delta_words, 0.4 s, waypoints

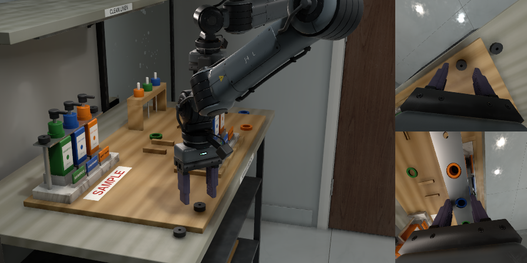R 27 390 1368, -1 100 -1, 96 0 -29, 44. L 0 526 1040, 0 100 0, -88 0 -47, 57. Base. Camera 580, 0 34 94, 100 0 0

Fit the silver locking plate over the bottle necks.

R down 9 tipaway 0 close 10 L tipaway 0 B500500500
